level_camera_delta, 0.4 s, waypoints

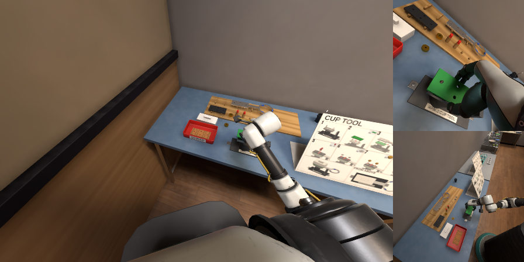R 270 547 430, 0 100 0, 34 0 94, 50, tips 15 14 125, 24 79 126, 6 79 126, -10 43 56, -22 41 51. Base. Head -15 50. Camera 663, 0 77 64, 100 0 0

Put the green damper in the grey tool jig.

R501510500500500500485t500517498i500491499m501491498r500500500l501499501 B500500500
